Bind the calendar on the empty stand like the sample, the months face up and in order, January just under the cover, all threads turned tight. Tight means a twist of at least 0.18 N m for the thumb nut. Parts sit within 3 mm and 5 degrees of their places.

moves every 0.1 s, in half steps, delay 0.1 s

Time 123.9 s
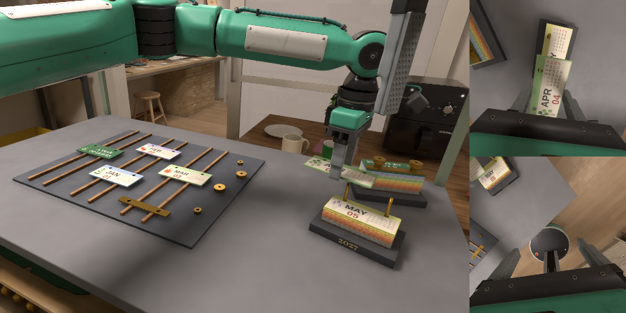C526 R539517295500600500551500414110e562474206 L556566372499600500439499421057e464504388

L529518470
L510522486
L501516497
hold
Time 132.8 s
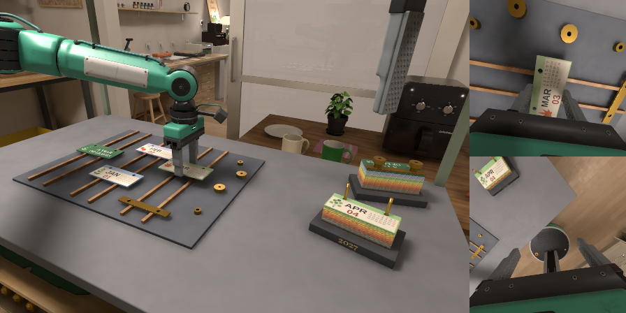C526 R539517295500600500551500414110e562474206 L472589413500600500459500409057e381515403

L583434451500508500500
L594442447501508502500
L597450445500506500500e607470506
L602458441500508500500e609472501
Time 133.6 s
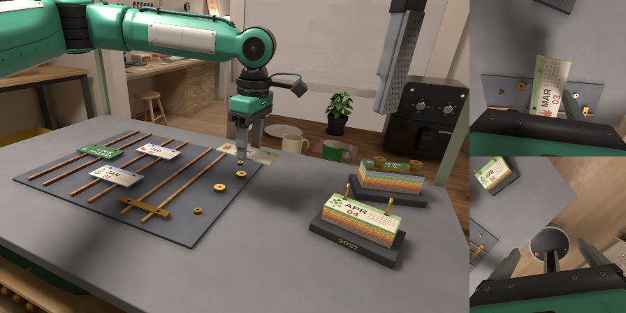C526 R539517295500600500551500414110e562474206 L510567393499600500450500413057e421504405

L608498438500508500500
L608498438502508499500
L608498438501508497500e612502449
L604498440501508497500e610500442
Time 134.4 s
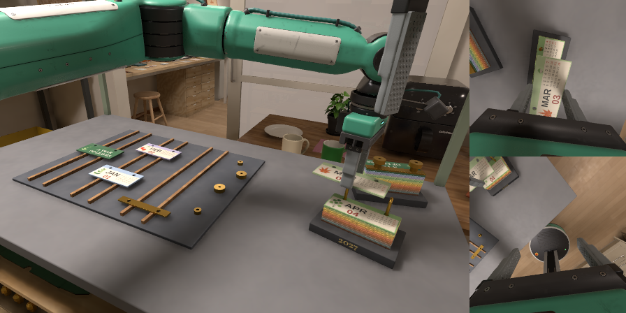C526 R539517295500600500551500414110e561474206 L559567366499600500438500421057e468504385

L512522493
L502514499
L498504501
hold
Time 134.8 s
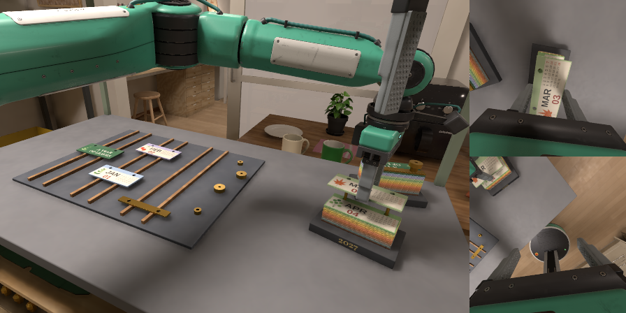C526 R539517295500600500551500414110e562474206 L564571364500600500437500422057e472506382

hold
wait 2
L496498500
hold
hold
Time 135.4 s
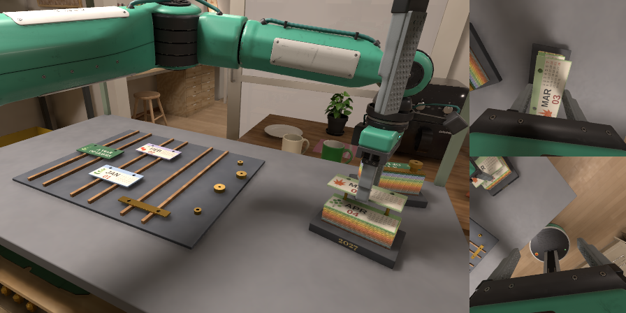C526 R539517295500600500551500414110e562474206 L564571364500600500437500422057e472506382

hold
L499500498
L503502498
L503504498
L501506497
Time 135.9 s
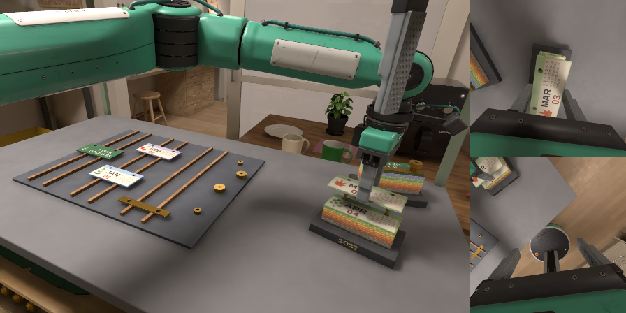C526 R539517295500600500551500414110e562474206 L564572364500600500438500422057e472507382

L499508498
L497508499
L497508499
L497508499
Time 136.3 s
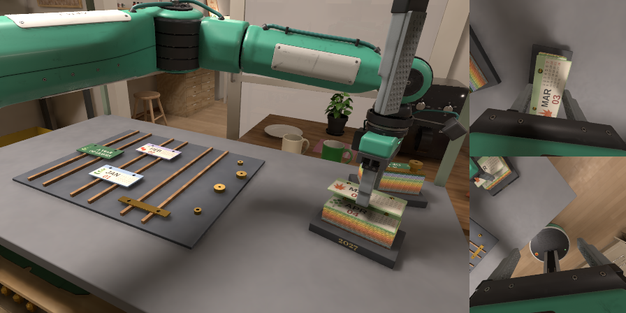C526 R539517295500600500551500414110e562474206 L565574364500600500438500422057e473508382

L499510498
L499510498
L497508499
L497508499
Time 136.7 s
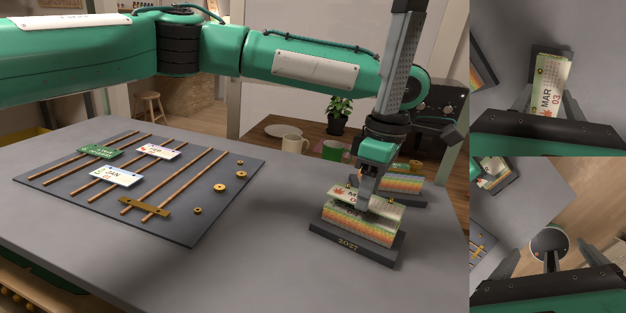C526 R539517295500600500551500414110e562474206 L565576364500600500438500422057e473509382

L497508499
L499508498
L499508498
L496508498
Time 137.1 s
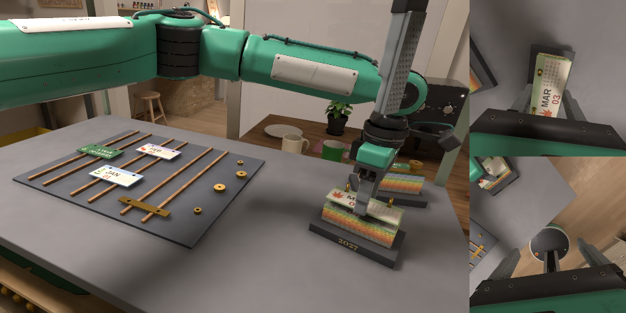C526 R539517295500600500551500414110e562474206 L565579364500600500438500422057e473511382

L497508499
L497508499
L499508498
L499506498
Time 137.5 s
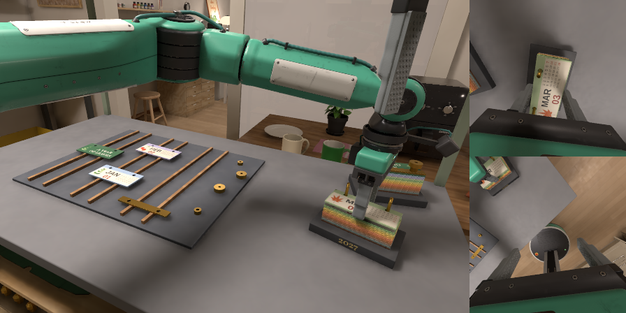C526 R539517295500600500551500414110e562474206 L565581364500600500437500422057e473512382

hold
hold
L497498499
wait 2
L499498498500500500515
hold
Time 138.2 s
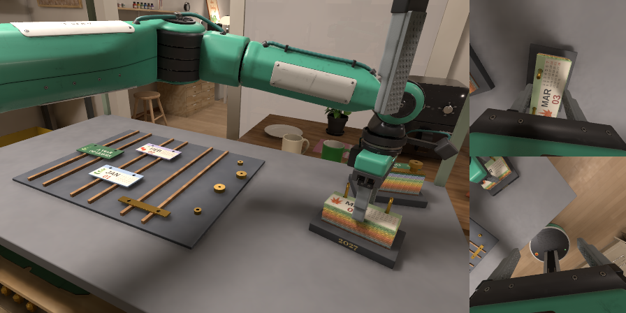C526 R539517295500600500551500414110e562474206 L565582364500600500437500422057e473512382

hold
hold
L496490498
L496478498
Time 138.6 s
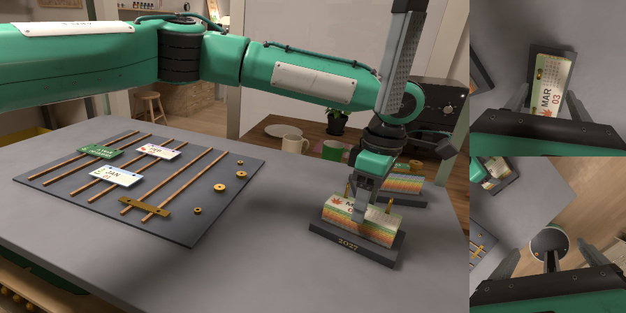C526 R539517295500600500551500414110e562474206 L565582364500600500437500422072e473513381

L492458503e497474499
L485436509
L467432523
L442448538502496499500
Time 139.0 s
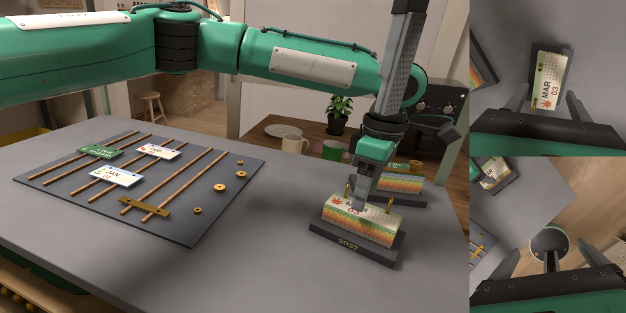C526 R539517295500600500551500414110e561474206 L564576364500600500437500422072e471507383

L417470556
L406486568500496500500e414494555
L400498571498494501500e409496551
L398500570498494501500e402498547
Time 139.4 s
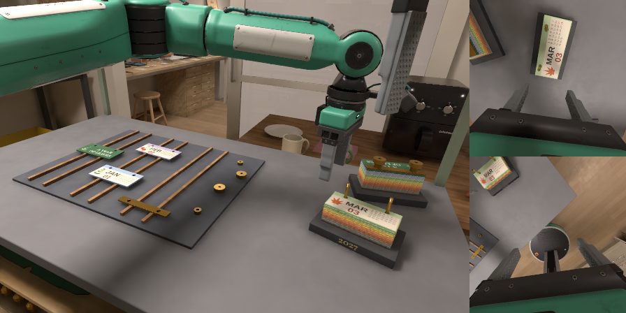C526 R539517295500600500551500414110e561474206 L547566376501600500440501420072e455503394

L398498570501496502500
L399498569501496502500
L399498569500496500500
L399498569500494500500e402508520
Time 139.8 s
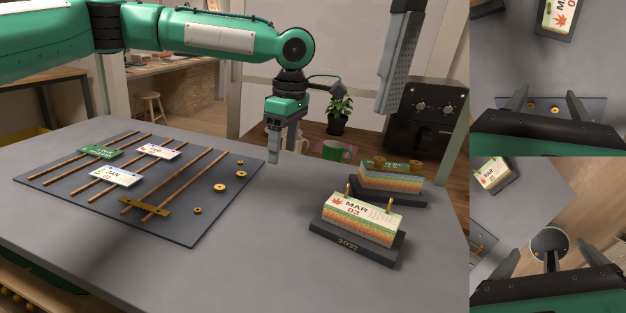C526 R539517295500600500551500414110e562474206 L525566392500600500443500418072e431504403

L399498569e405506514
L399498569499496503500e406510508
L399498569499494503500e411514504
L402498570500494500500e415514499
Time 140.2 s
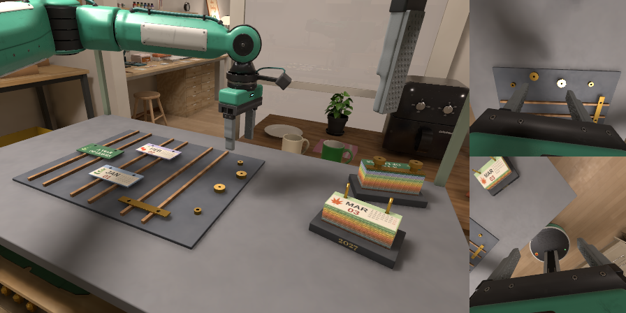C526 R539517295500600500551500414110e562474206 L502566408500600500446500416072e408506406

L401500568500494500500
L398508568501494502500
L401516568501494502500
L403524567
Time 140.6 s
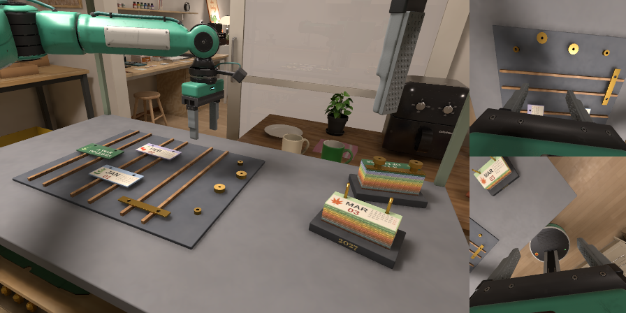C526 R539517295500600500551500414110e562474206 L480567423500600500450500414072e388510405

L406534565500496500500
L408544564
L416548559503496501500
L427546550
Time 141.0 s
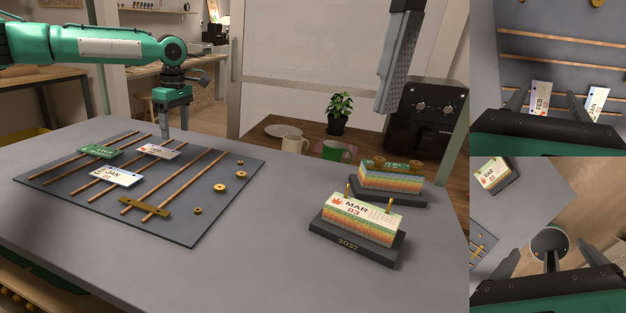C526 R539517295500600500551500414110e562474206 L458575438500600499452499412072e373515401

L445536536500498500500
L464522522500498500500
L483510511
L494502501
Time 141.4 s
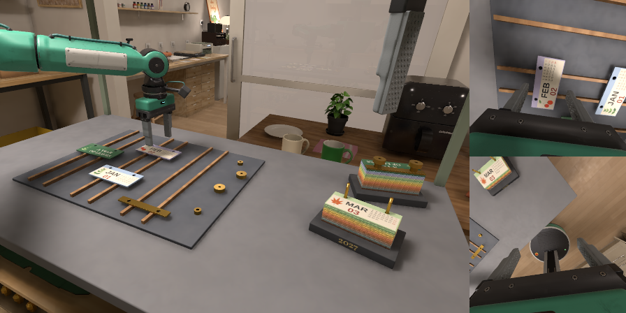C526 R539517295500600500551500414110e562474206 L446584447500600499454500411072e367517398

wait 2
L499498498
hold
L501498497
hold
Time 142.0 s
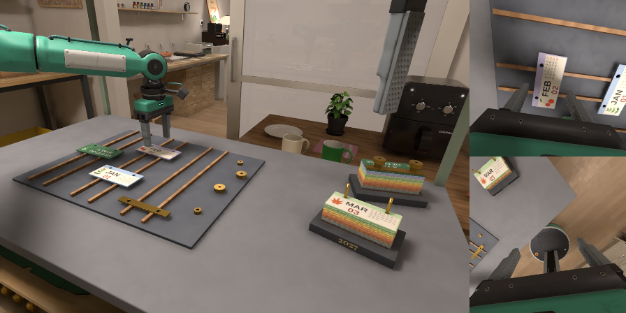C526 R539517295500600500551500414110e562474206 L445585448500600500454500411072e366517398

hold
hold
L500506496
L501518497
L501530497
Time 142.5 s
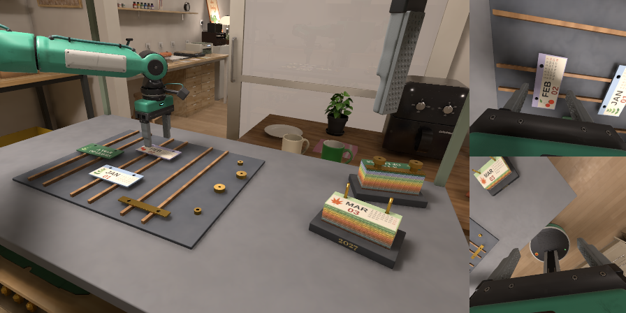C526 R539517295500600500551500414110e562474206 L445585448500600500454500411072e367517398

L501534497
L499526498
L499514498
hold
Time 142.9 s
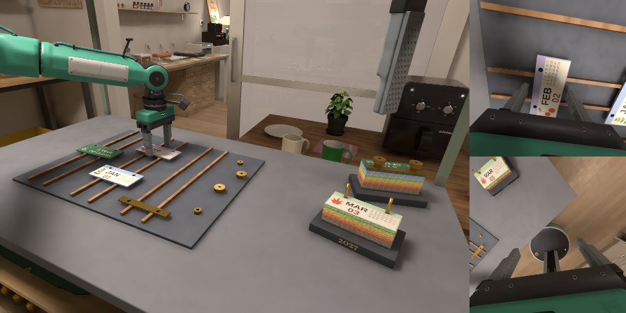C526 R539517295500600500551500414110e562474206 L445592448500600500454500411072e368518399

hold
L501496497500500500474
hold
hold
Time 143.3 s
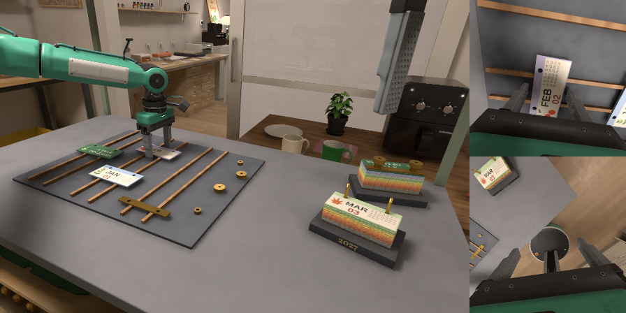C526 R539517295500600500551500414110e562474206 L445593448500600500454500411067e368518399

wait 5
L500496496
hold
hold
hold
L499484498
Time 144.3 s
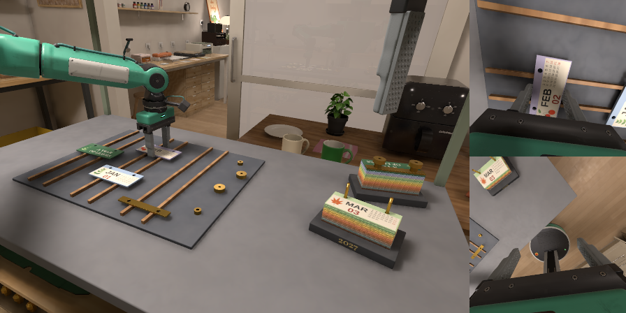C526 R539517295500600500551500414110e562474206 L446593448500600500454500411057e368518399

L502468496
L512448485
L527432476e509486504
Re500496504 L552428458500502500500e525482510
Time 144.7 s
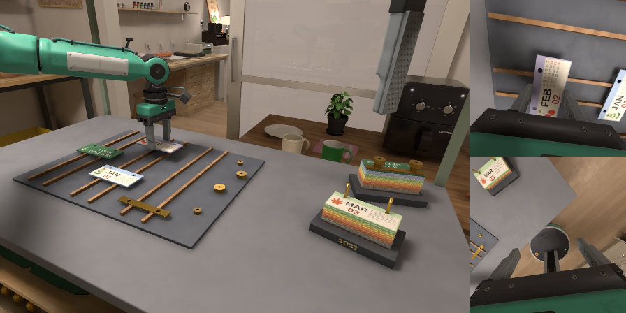C526 R539517295500600500551500414110e562474206 L448585446500600500454500411057e368517399

L575436442500504500500e544484515
L587442435500506500500e553480517
L590448433
L592458429500504500500
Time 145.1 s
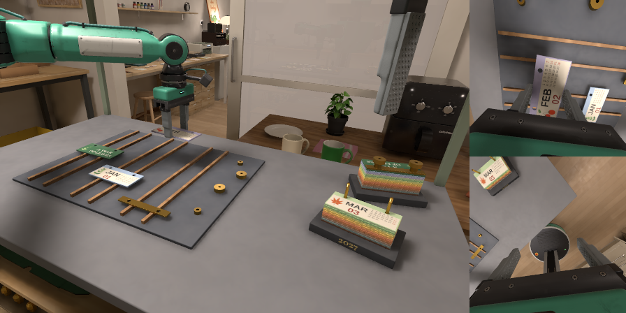C526 R539517295500600500551500414110e562474206 L465572434500600500451500413057e375513401

L596470427500506500500
L597482426500506500500
L599490425500506500500e589480511
L597494426e596480507
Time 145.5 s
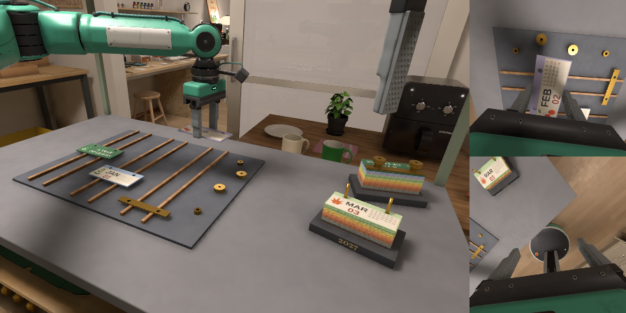C526 R539517295500600500551500414110e561474206 L486567419499600500448500415057e391509405

L597496426499504498500e600484502
L599498425499506498500e601486496
L597498426502506499500
L597496426502504499500
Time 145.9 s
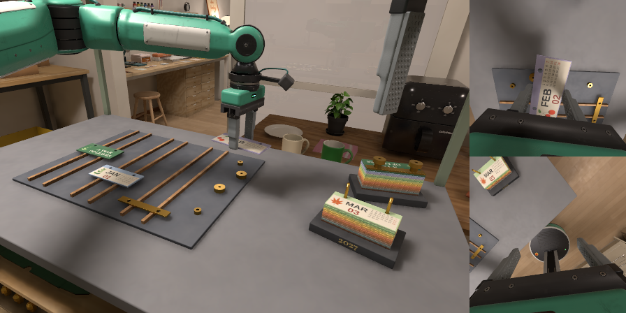C526 R539517295500600500551500414110e561474206 L509566403500600500445500417057e412505406

L599498425499504498500
L599498425499506498500e607494472
L597498426500506500500e609492463
L597496426500504500500e609496456
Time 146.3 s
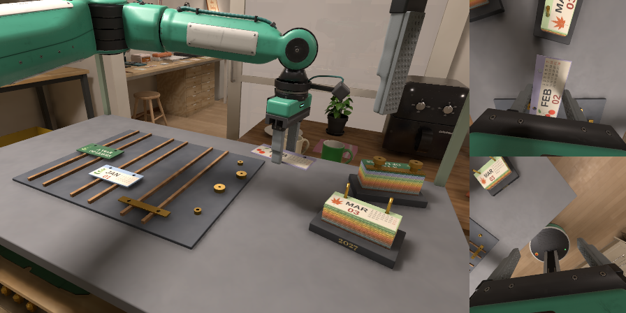C526 R539517295500600500551500414110e561474206 L531566387500600500442500419057e436504402

L597496426502504499500e609502449
L595498429502504499500e602506444
L590498433499504498500e597508440
L575504442499504498500e577510445
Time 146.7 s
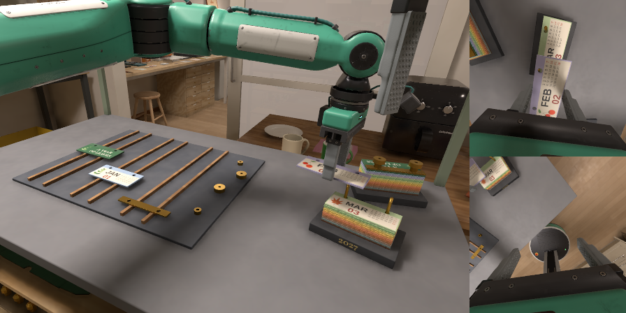C526 R539517295500600500551500414110e561474206 L553566372499600500439499421057e459503391

L554510457501504497500
L530518477
L511520491
L501514497500500500500
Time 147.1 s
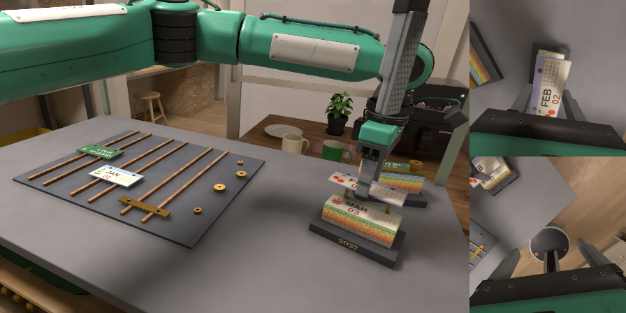C526 R539517295500600500551500414110e561474206 L563569364500600500438500422057e471505382

hold
hold
L497498499
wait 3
L496498500
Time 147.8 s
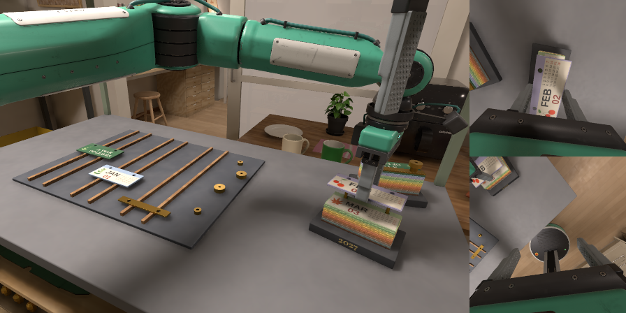C526 R539517295500600500551500414110e561474206 L564571364500600500438500422057e472506382

hold
hold
hold
L502500499
L503504498
